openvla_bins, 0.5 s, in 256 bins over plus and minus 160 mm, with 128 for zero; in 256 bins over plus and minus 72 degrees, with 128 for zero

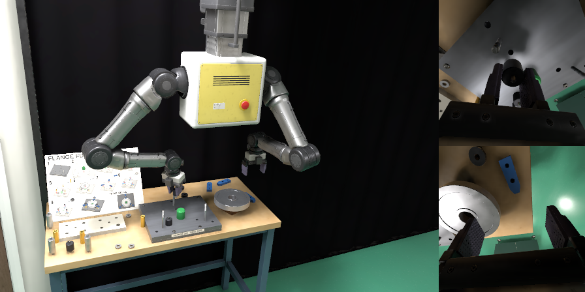R 176 128 1852, -7 93 37, 91 -9 39, 94. L -206 208 1683, 3 85 53, 89 22 -39, 29. Base. Camera 945, 7 -93 -37

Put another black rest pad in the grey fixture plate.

128 128 128 128 128 128 255 127 156 140 128 128 128 3 128 128 128
